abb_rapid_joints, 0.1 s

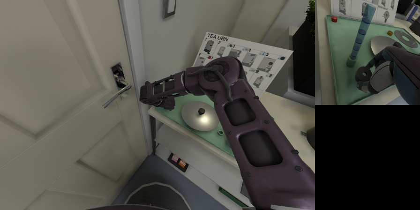R joints 100 -9 -129 79 79 -81 167, 537 46 37, 29 11 -95, 35 -94 0, 17, tips 12 18 104, 13 59 105, 5 37 54, -8 34 49, -18 34 44. Torso joints 569. Base. Head 11 50. Camera 127 15 526, 63 13 -76, 19 -98 0
MoveAbsJ [99.7,-9.4,-129.4,79.3,78.5,-81.0,167.3], vmax, fine, tool0;
g_MoveTo 17.3;
Set_thumb [12.4,17.9,104.3];
Set_index [12.6,58.6,105.4];
Set_middle [5.5,37.0,54.2];
Set_ring [-7.9,33.6,48.7];
Set_little [-17.9,33.9,43.8];
Set_torso [568.6];
Set_base [0.0,0.0,0.0];
Set_head [11.2,49.7];

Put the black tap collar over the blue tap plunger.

MoveAbsJ [99.9,-9.0,-129.4,79.7,78.4,-80.9,167.2], vmax, fine, tool0;
g_MoveTo 2.7;
Set_thumb [13.4,29.5,101.7];
Set_index [14.1,45.8,102.4];
Set_middle [5.5,37.5,53.4];
Set_ring [-7.9,34.1,48.1];
Set_little [-17.8,34.4,43.1];
Set_base [-0.1,0.2,0.0];
